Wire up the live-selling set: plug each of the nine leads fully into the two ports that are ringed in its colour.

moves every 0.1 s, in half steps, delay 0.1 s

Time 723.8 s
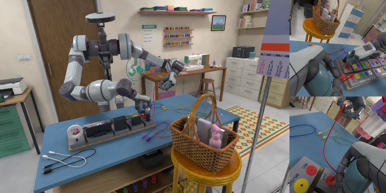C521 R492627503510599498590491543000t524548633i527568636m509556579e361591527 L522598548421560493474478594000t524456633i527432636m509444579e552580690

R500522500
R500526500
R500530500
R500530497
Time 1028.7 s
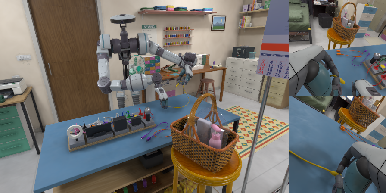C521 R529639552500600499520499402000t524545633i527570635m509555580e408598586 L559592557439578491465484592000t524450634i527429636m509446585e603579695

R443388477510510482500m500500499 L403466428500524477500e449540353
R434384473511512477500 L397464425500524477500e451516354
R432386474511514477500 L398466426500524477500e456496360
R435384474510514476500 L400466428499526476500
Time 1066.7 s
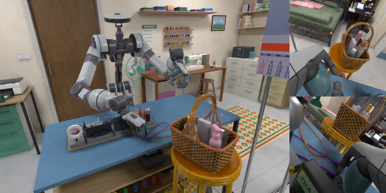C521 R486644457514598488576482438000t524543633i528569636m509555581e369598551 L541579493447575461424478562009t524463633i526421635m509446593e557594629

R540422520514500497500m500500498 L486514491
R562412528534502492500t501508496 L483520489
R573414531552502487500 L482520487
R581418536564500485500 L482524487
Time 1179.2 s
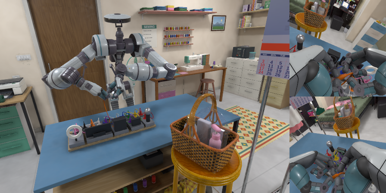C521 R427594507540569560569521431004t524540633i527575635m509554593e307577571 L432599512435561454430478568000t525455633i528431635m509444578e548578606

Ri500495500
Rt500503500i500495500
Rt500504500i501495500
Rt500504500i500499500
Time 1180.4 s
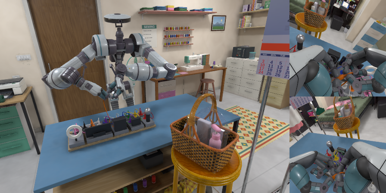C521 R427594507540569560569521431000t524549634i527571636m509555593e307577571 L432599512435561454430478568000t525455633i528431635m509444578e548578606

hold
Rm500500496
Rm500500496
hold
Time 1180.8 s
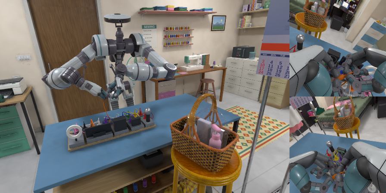C521 R427594507540569560569521430000t524549633i527570636m509554589e307577571 L432599512435561454430478568000t525455633i528431635m509444578e548578606

Rm500500497
Li501506496
Lt500498499i500503498
Lt500501500i500500501
Li500499500
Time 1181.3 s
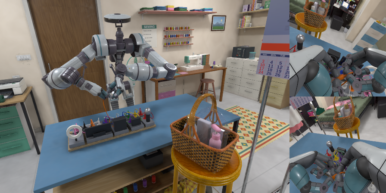C521 R427594507540569560569521430000t524549633i527570636m509554585e307577571 L432599512435561454430478568000t525455633i528431635m509444578e548578606

Lt500501500
Lt500501500i500498500
Lt500502500i500498500
Lt500505500i499494500m500500502
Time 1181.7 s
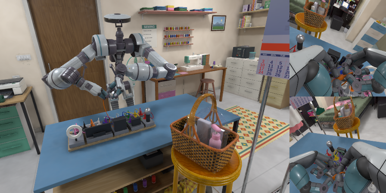C521 R427594507540569560569521431000t524549633i527570636m509554585e307577571 L432599512435561454430478568000t524457633i528430635m509444578e548578606

Lt500507500i499492500m500501507
Lt500505500i499493500m500502509
Lt500502500m500502509
Li499499500m500500507
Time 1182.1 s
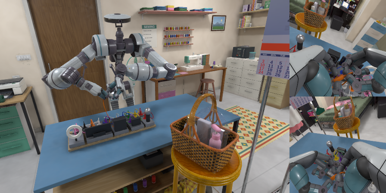C521 R427594507540569560569521431000t524549633i527569636m509554585e307577571 L432599512435561454430478568009t524463633i527422635m509445585e548578606

Lt500499500m500499505
hold
hold
R501502499499496501500 L507498507
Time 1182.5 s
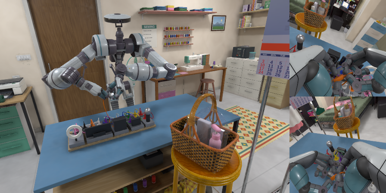C521 R427594507540569560569521431000t524549634i527569636m509554585e307577571 L432599512435561454430478568009t524463633i526421635m509445592e548578606

R504502496497490503500 L520496520
R510504490492482506500 L544494533e544496533
R516506484487472507500 L569492544e565488551
R517508480483464508500 L592488547503502497500e582472562
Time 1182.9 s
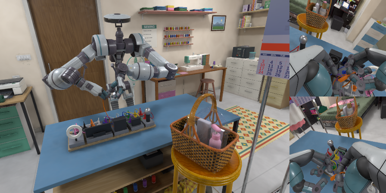C521 R428595506535572561573520435000t524549634i527569636m509554585e310578568 L435598515436561454430478568009t524462633i526421635m509445592e552578610

R518510479480458508500 L607484545507506490500e590452565
R518512479479456507500 L616482543511510483500e593436565
R518514479477456506500 L617482541514512480500e590428568
R517512477477456506500 L616482543514512480500e582424571
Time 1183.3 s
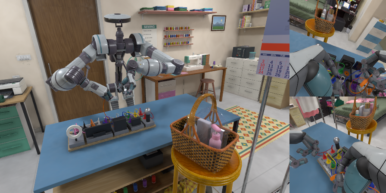C521 R431598502514581557587517454000t524549634i527569636m509554585e322580559 L456596525438566458431480570009t524462633i526421635m509445592e569570622

R517510477477456503500 L616482543513512479500e575424575
R517510480477456500500 L617482541513512479500e569426578
R516514482476458499500 L616482540513514479500e562430579
R516514482477458497500 L616482540511514477500e554434582
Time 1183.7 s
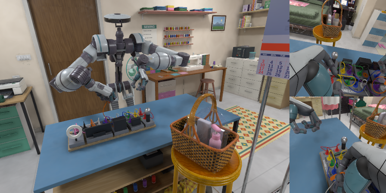C521 R433600497497589546597513481000t524549634i527569636m509554585e333580552 L480593534445578469434483573009t524462633i526421635m509445592e584556638

R514512480477456497500 L614482541511512477500e546440584
R514510480477456494500 L616484543511512477500e539444585
R513514482479456493500 L616486543511512477500e534450585
R514514483479456490500 L616484543510512476500e528454585
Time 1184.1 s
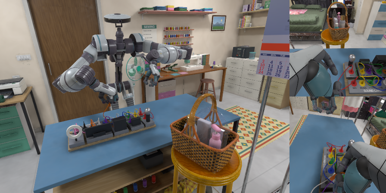C521 R436603493488595528599510509000t524549634i527569636m509554585e341580547 L503590543455587479439487578009t524462633i526421635m509445592e594544655

R513512482480456489500 L614482541510512476500e522456582
R510514482482456487500 L613484543510510476500e518462581
R510514479483458486500 L613484543509510477500e514466579
R509516480483458486500 L613486543509512477500e511472579
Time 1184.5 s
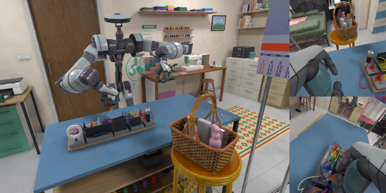C521 R438606488490599511592505538000t524549634i527569636m509554585e346580545 L527587552469594488443491582009t524462633i526421635m509445592e599535673

R510518482484456484500 L614486541507512476500e508476579
R511520477486458483500 L614484541507512476500e503478574
R514528472489464483500 L613484543507510476500e501480575
R513542473492476489500 L605486540506510477500
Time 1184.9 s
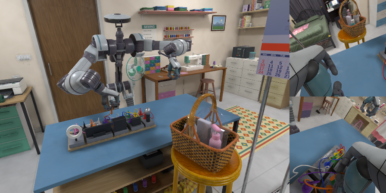C521 R441610484500600498577501564000t524549634i527569636m509554585e351580543 L551584562484599495449496586009t524462633i526421635m509445592e601530689

R511554477496488496500 L592490536504510479500
R506552486 L569492527504508484500
R504536493 L547494518501504490500
R500520497 L525496509500502494500
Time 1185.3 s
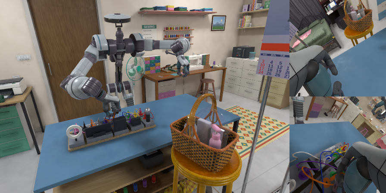C521 R443619479505600496569500572000t524549634i527569636m509554585e356582543 L570582569497600499455499589009t524462633i526421635m509445592e601528701

hold
L500500500501500499500
hold
L500500500
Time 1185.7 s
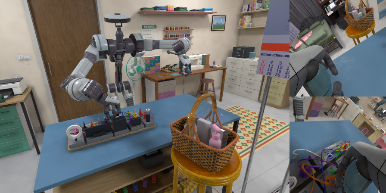C521 R443622479505600495569500572000t524549634i527569636m509554585e357583543 L573581571500600500456500590009t524462633i526421635m509445592e600527703

hold
hold
hold
L500498500
hold
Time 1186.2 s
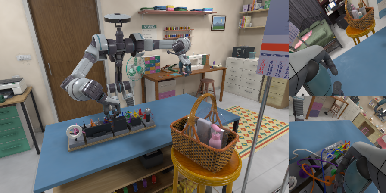C521 R443622479505600495570500572000t524549634i527569636m509554585e357583543 L573581571500600500456500590009t524462633i526421635m509445592e600527703

hold
hold
Re493492496
R501500501e483476491
Re475462486
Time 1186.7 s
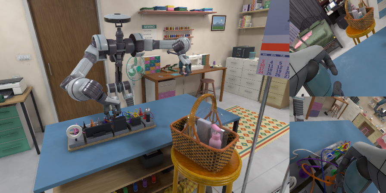C521 R443622479505600495570500572000t524549634i527569636m509554585e356583543 L573581571500600500456500590009t524462633i526421635m509445592e600527703

Re473454484
Re475454486 L500502500
Re477454486
Re480452486
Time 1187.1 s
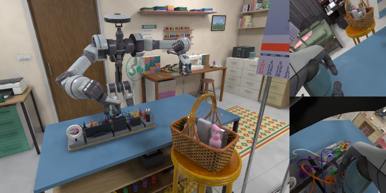C521 R443622479504600495569501572000t524549634i527569636m509554585e351574540 L573581571500600500456500590009t524462633i526421635m509445592e600528703

R499502501e482454487
Re486456489
hold
hold
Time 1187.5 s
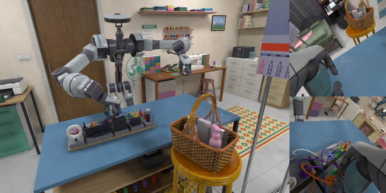C521 R443622479504600495569501572000t524549634i527569636m509554585e348565537 L573581571500600500456500590009t524462633i526421635m509445592e600527703

hold
hold
hold
R501506499507500496500
R504512499510500493500
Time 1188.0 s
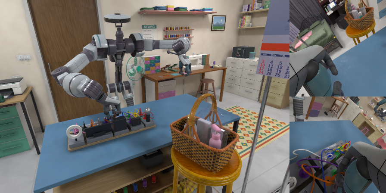C521 R443622479505600495569500572000t524549634i527569636m509554585e347564537 L573581571500600500456500590009t524462633i526421635m509445592e600527703

R504518496508500494500
R503514497e506502497
R501508499
R500502500500500500500
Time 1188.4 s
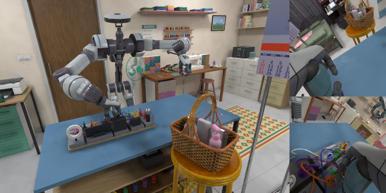C521 R444625478508600500569494572000t524549634i527569636m509554585e350566537 L574581570500600500456500590009t524462633i526421635m509445592e600528703

hold
hold
hold
R500504500
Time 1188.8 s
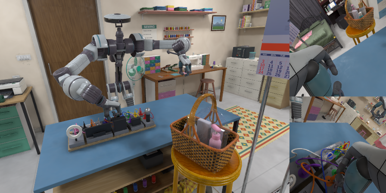C521 R444625478508600500569494572000t524549634i527569636m509554585e350565537 L573581571500600500456500590009t524462633i526421635m509445592e600528703

R499508501
R499510501
R501510501
R503510500
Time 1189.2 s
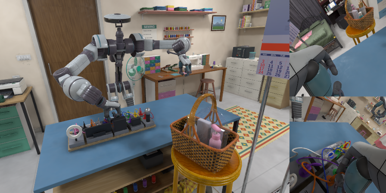C521 R444626479508600500569494572000t524549634i527569636m509554585e350566537 L573581571500600500456500590009t524462633i526421635m509445592e600528703

R500510500
R500508500
hold
hold
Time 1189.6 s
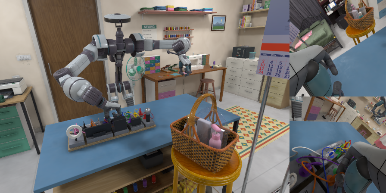C521 R444627479508600500569494572000t524549633i527569636m509554585e350567537 L573581571500600500456500590009t524462633i526421635m509445592e600528703

hold
R500510500
R500516500
R500522500
R499526499
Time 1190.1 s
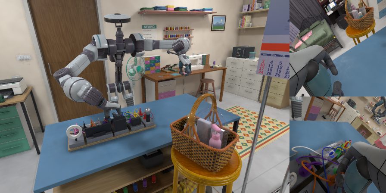C521 R445628479508600500569494572000t524549633i527569635m509554585e350567537 L573581571500600500456500590009t524462633i526421635m509445592e600528703

R499528499t501505497i501495498m500501498
R499526501
R499526501t501507497i501494498m500501497
hold
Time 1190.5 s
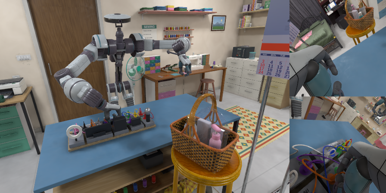C521 R444630479509600500569494572000t524548632i527569634m509555583e351568538 L573581571500600500456500590009t524462633i526421635m509445592e600528703

R500518500t501508498i501493498m500500497
R500512500
R500506500
R499502501
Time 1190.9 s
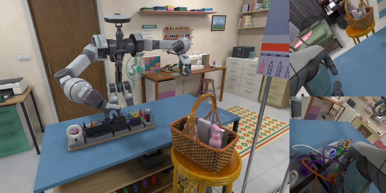C521 R444630479508600501569494572000t524548633i527569634m509555580e351568537 L573581571500600500456500590009t524462633i526421635m509445592e600528703

R500500500
R500502500
hold
hold
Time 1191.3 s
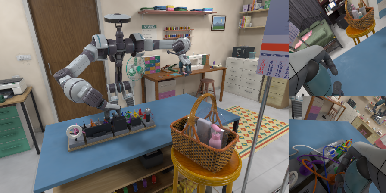C521 R444630479508600500569494572000t524548634i527569635m509555580e351568537 L573581571500600500456500590009t524462633i526421635m509445592e600528703

hold
R500500500
R500498500
R500496500
R500498500
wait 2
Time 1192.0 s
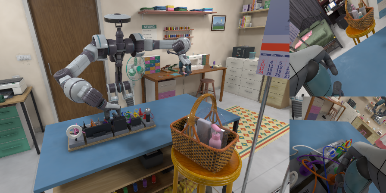C521 R444629479508600500569494572000t524548634i527569635m509555580e351568538 L573581571500600500456500590009t524462633i526421635m509445592e600528703

Rt501506497i501495497
Rt501499498i500501499m500499505
Rt500492499i499508499m500499511
Rt501489500i499510500m500500511
Rt500490500i499509500m499501510
Rt500495501i499505501m499501505
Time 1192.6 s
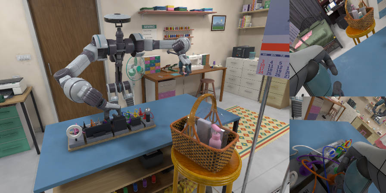C521 R444629479508600500569494572002t524542633i527575635m509554589e351568538 L573581571500600500456500590009t524462633i526421635m509445592e600528703

Rt500499500m500500502
hold
Rm500500499
hold
R500490500
R500472500e493484496
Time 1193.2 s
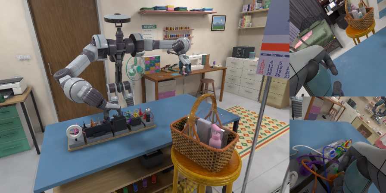C521 R444629479508600500569494572009t524538633i526579635m508555593e351568538 L573581571500600500456500590009t524462633i526421635m509445592e600528703

R497444503e484472496
R490418510i500499500e475466497
R484412516500512500500e453468507
R480428520501536501500e429472520
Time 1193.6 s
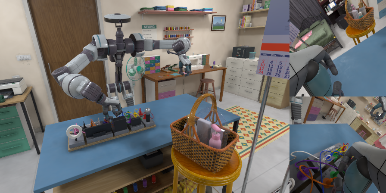C521 R444619479508600500569494572009t524538633i526580636m508555593e348563537 L574581570500600500456500590009t524462633i526421635m509445592e600527703

R477446523503556503500
R477454523503566503500
R479460521501568501500
R480462523501570501500
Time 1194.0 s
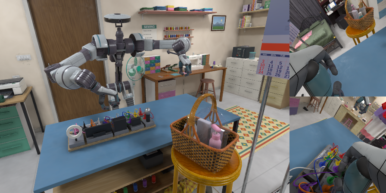C521 R440606483506600498589496545009t524538633i526579636m508555593e332558542 L573581571500600500456500590009t524462633i526421635m509445592e600527703

R480460523501570501500
R480460523501570501500e425456541
R479462524503570500500e433454538
R477462523503570500500
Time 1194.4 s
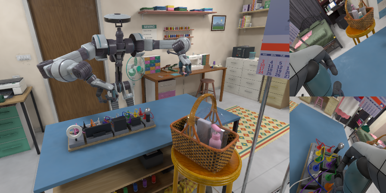C521 R435598487502600497600497498009t524538633i526579636m508555593e316551550 L574581571500600500456500590009t524462633i526421635m509445592e600527703

R479464521503570500500
R479462521501570501500
R480462523503570503500
R479462521504570501500
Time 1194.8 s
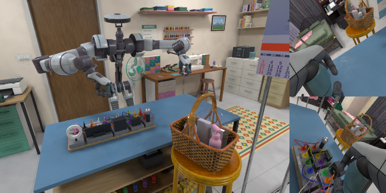C521 R431590492501600498587498451009t524538633i526579636m508555593e306544557 L573581571500600500456500590009t524462633i526421635m509445592e600528703

R480464520503566500500
R483468517503558500500
R487476513501544501500
R490484507501530501500
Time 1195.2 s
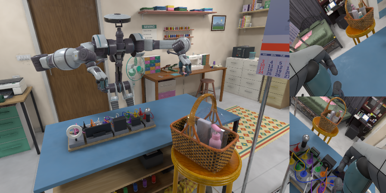C521 R427583496501600500557499418009t524538633i526579636m508555593e303541559 L573581571500600500456500590009t524462633i526421635m509445592e600528703

R496492504501518501500
hold
R500500500
hold
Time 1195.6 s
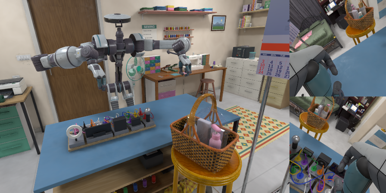C521 R426580497501600500544500410009t524538633i526579636m508555593e304541558 L574581571500600500456500590009t524462633i526421635m509445592e600528703

hold
L487504490500502500500
L469510477500504500500
L446516460500508500500e503502443
L429522446501510499500e503504421
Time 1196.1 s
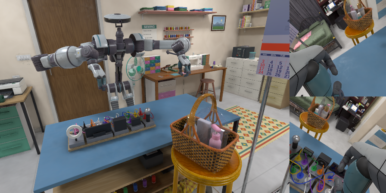C521 R426580498500600500544500410009t524538633i526579636m508555593e304541558 L571582569500600500457500590009t524462633i526421635m509445592e601528700

L414526433500514497500e500510404
L404530426500514497500e495518390
L400528425500514497500e489518384
L400530425501514499500e483518384
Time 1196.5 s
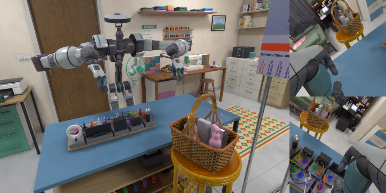C521 R425581497500600500544500410009t524538633i526579636m508555593e304541558 L555587556501600500465500594009t524462633i526421635m509445592e601530682

L400534428500516500500e478520387
L400528425499516499500e472520390
L398530426499516499500e465522388
L400528425499514499500e459520391
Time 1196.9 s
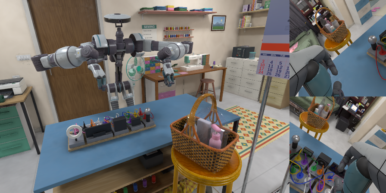C521 R426581497500600500544500410009t524538633i526579636m508555593e304541558 L535593541502600501475500597009t524462633i526421635m509445592e596534658

L401530426499514499500e455520392
L401530426499516499500e449522395
L401530426499516499500e444522398
L400526425499516499500e438520404
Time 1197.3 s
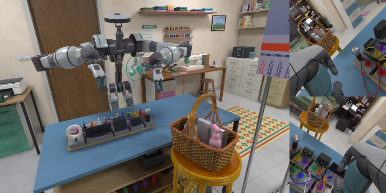C521 R425581497500600500544500410009t524538633i526579636m508555593e304541558 L515599526504600501485500599009t524462633i526421635m509445592e587538636

L400530428499514499500e432520407
L400532428499514499500e429520409
L401530426499516499500e425520414
L403528425497516497500e421520418
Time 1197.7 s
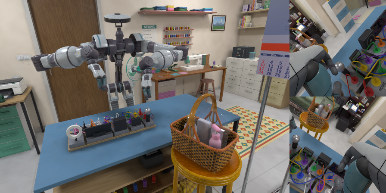C521 R425580497500600500544500410009t524538633i526579636m508555593e304541558 L495605510505600501495499600009t524462633i526421635m509445592e574542616

L404532426497514497500e417520422
L407542432499512499500e415524429
L427552446e429530449
L451556462e448534470
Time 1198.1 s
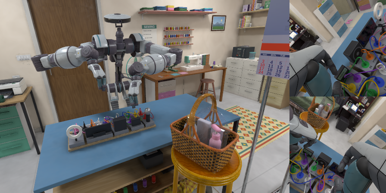C521 R425581497500600500544500410009t524538633i526579636m508555593e304541558 L475612495507600501506499600009t524462633i526421635m509445592e557545600

L479552482e472532489
L494538494e490524499
L506520500
L503510503
